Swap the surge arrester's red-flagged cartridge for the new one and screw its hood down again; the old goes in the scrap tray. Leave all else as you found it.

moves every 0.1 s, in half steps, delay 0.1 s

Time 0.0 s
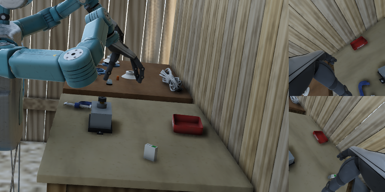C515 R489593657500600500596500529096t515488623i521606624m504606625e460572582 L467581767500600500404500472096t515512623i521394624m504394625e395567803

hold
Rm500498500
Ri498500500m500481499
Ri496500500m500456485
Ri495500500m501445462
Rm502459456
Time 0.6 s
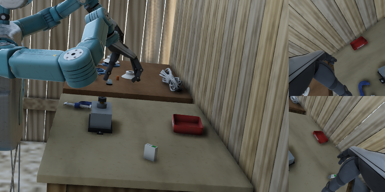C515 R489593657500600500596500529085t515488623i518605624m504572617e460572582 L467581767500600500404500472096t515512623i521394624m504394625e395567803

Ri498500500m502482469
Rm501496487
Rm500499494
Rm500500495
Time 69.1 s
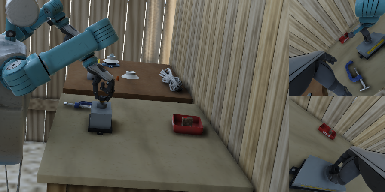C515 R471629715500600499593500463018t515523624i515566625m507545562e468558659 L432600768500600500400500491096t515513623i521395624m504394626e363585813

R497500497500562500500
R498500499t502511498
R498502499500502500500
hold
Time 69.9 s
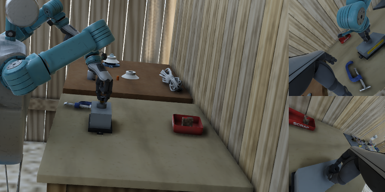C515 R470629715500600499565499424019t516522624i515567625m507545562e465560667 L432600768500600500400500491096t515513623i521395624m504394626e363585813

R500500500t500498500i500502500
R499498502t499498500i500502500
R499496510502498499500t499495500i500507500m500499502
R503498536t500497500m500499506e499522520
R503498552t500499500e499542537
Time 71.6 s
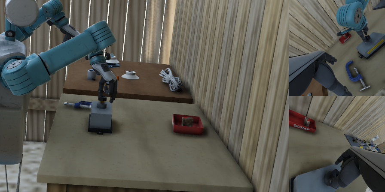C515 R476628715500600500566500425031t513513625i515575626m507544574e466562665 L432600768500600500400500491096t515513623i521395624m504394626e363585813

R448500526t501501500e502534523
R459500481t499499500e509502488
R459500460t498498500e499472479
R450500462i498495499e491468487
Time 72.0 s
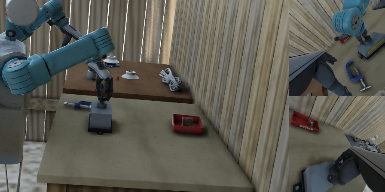C515 R470629720501600500566500425027t517519624i517580626m507544574e466566670 L432600768500600500400500491096t515513623i521395624m504394626e363585813

R487500455i498492499e498462467
R538502444i500493499e515470444
R552500474i500499500
R541500519
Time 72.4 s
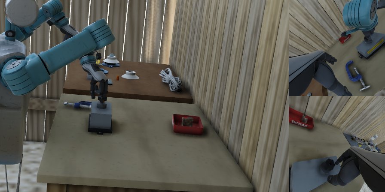C515 R467629710501600500566500425026t515518624i515574625m507544574e466559663 L432600768500600500400500491096t515513623i521395624m504394626e363585813

R542500538i500502500
R548500537t508505500
R513500547t508509500e490524539
R462502556t505509499e486538552
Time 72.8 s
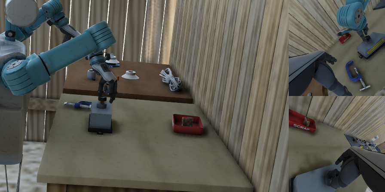C515 R476629715500600500566500425032t513513625i515575625m507544574e467562665 L432600768500600500400500491096t515513623i521395624m504394626e363585813

R448500526t500502500e501536527
R458500479e507498487
R459500460t498498500e499472479
R450500464t499499500i499494500e494470484
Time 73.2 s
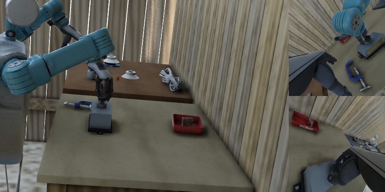C515 R469629720501600500566499425027t516520624i516580626m507544574e466567670 L432600768500600500400500491096t515513623i521395624m504394626e363585813

R487500455i499492500e501464465
R538500444i500493500e515468442
R553500473i500499500
R542502519i500501500
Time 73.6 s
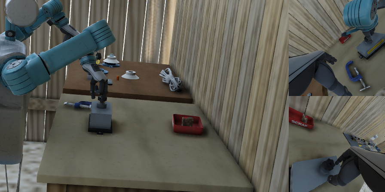C515 R467629710501600500566500425025t515518624i515574625m507544574e467560663 L432600768500600500400500491096t515513623i521395624m504394626e363585813

R543500540
R548500537t508505501
R511502544t509508500e490524539
R463502554t505508500e486538552
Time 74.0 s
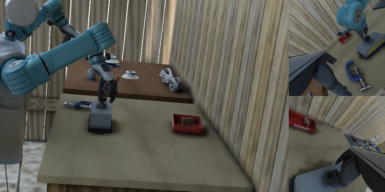C515 R476629715500600500566500425031t513513625i515575626m507544574e467562665 L432600768500600500400500491096t515513623i521395624m504394626e363585813

R448500526t500502500e500532525
R459500481t498499500e507500489
R458500462e496470482
R450500462e487460486
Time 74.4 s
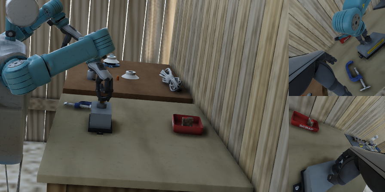C515 R470629720501600500566499425027t516520625i517580626m507544574e466567670 L432600768500600500400500491096t515513623i521395624m504394626e363585813

R485500455i499492499e492452467
R538502444i500493499e505458448
R552500474i500499500e506480469
R541500519e498504508
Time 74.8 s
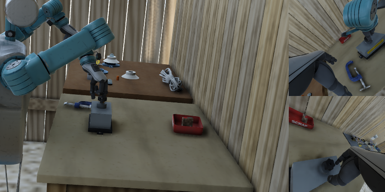C515 R467629710501600500566500425026t515518624i515574625m507544574e465558663 L432600768500600500400500491096t515513623i521395624m504394626e363585813

R542500538
R548500537t507505500
R513500545t508509500e498536539
R463500554t505508500e494550552
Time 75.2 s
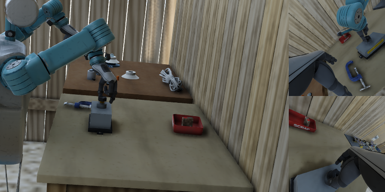C515 R476629715500600500566500425031t513513624i515575625m507544574e465560666 L432600768500600500400500491096t515513623i521395624m504394626e363585813

R448500526t500501500e505542526
R459500481e509502488
R459502460e499472479
R445502467e490470489
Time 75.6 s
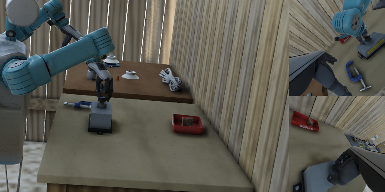C515 R470629720501600500566499425027t516519624i517580626m507544574e466566670 L432600768500600500400500491096t515513623i521395624m504394626e363585813

R458500487i499492499e494488498
R484500498i500493499e497498503
Ri500498500
Ri500501500
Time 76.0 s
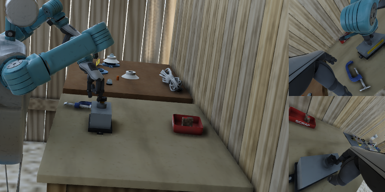C515 R462629716501600500566500425025t515519624i515574625m507544574e465563669 L432600768500600500400500491096t515513623i521395624m504394626e363585813

R505500495
R529500468i500501500e507476467
R554500446e515470444
R552500476
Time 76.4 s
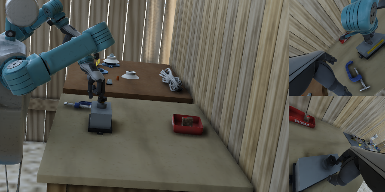C515 R464629713500600500566500425026t515519624i515575625m507544574e466561666 L432600768500600500400500491096t515513623i521395624m504394626e363585813

R539500523
R543500540
R547500535t508504500
R511500544t508509500e492526537
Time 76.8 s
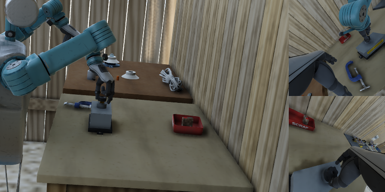C515 R473629714500600500567500425033t509511624i515575625m507544574e467561664 L431600768500600500400500491096t515513623i521395624m504394626e363585813

R462502556t505508500e486538552
R448502526t500502500e501536527
R458500479e506500491
R459500460t498498500e499472479
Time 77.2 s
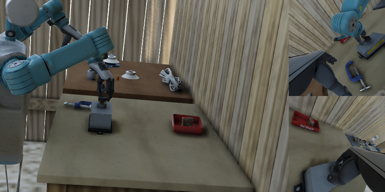C515 R470629722501600500566499425025t517520624i516576625m507544574e466567672 L432600768500600500400500491096t515513623i521395624m504394626e363585813

R450500464e492466483
R487500455i499492500e500464467
R538502444i500493500e517472444
R552500474i500499500e513490468
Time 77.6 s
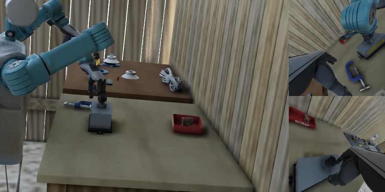C515 R464629713501600500567499425026t515518624i515576625m507544574e466561666 L431600768500600500400500491096t515513623i521395624m504394626e363585813

R541500519
R542500538
R548500537t507505500i500501500
R512500547t508509500e490524537
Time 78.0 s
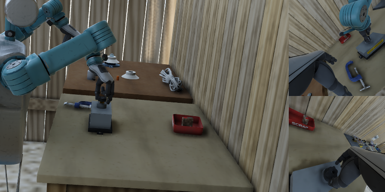C515 R473629713500600500567500425033t509511624i515575625m507544574e467561664 L431600768500600500400500491096t515513623i521395624m504394626e363585813

R462502556t505509500e485540556
R448500526t501502500e499532527
R460500479t499499500e507498487
R459500460e501476480
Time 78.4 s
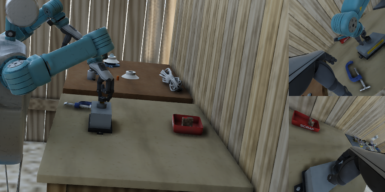C515 R470629722501600500566499425025t517520624i516576626m507544574e466568672 L432600768500600500400500491096t515513623i521395624m504394626e363585813

R450500464e494470484
R487500455i499492499e501464465
R538500444i500493499e517472444
R553500473i500499500e514494471
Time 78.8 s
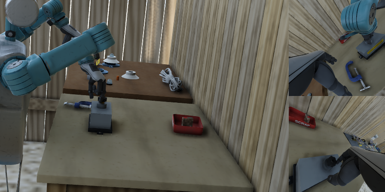C515 R464629713501600500567499425026t516518624i515576625m507544574e466562666 L432600768500600500400500491096t515513623i521395624m504394626e363585813

R541500519e499508510
R541500540
R548500537t507505500
R513502545t508509500e490524539
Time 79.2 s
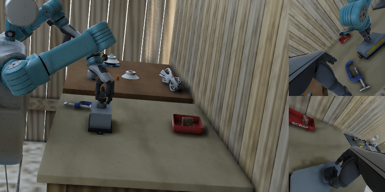C515 R473629713500600500567500425033t509511624i515575625m507544574e467562664 L431600768500600500400500491096t515513623i521395624m504394626e363585813

R462502556t504508500e485540556
R446498525t500502500e502536525
R458500479t499499500e507498487
R459502460e501476482
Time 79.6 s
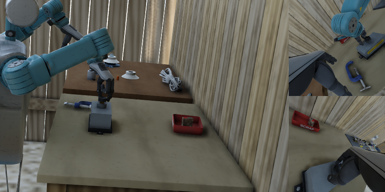C515 R470629722501600500566499425025t517520624i516576626m507544574e466568672 L432600768500600500400500491096t515513623i521395624m504394626e363585813

R450500464e493470486
R487500455i499492499e500464467
R538500444e515468444
R553500473i500499500
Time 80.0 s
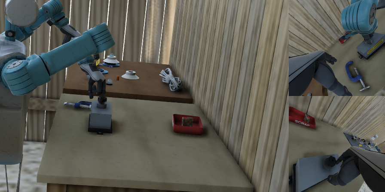C515 R464629713501600500567499425026t516519624i515576625m507544574e466562666 L431600768500600500400500491096t515513623i521395624m504394626e363585813

R541500519
R543500540i500501500
R548500537
R514502547t511508500e489526541
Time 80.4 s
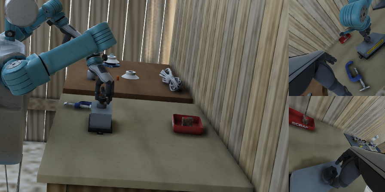C515 R473629713500600500567500426032t506512624i515575625m507544574e467562664 L431600768500600500400500491096t515513623i521395624m504394626e363585813

R464502557t506509500e486540552
R448500526t501503500e499534529
R458500479t499500500e508498486
R459502460t498498500i500499500e497468481
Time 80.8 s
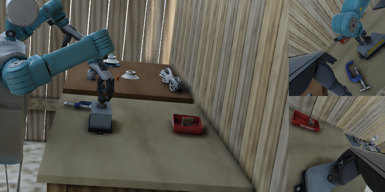C515 R470629722501600500566500425025t517520624i515576625m507544574e466569672 L432600768500600500400500491096t515513623i521395624m504394626e363585813

R449500466i498496500e486462490
R488498484i498492500e486464490
R538502496i499492500e490472489
R546500498i500495500e496484491
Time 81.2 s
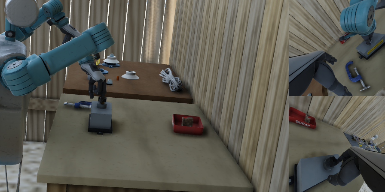C515 R464629715501600500567499425027t515518624i515577625m507544574e465562668 L431600768500600500400500491096t515513623i521395624m504394626e363585813

R521500499e499494496
Ri501500500
Ri501502500
Rt499502500i500496500
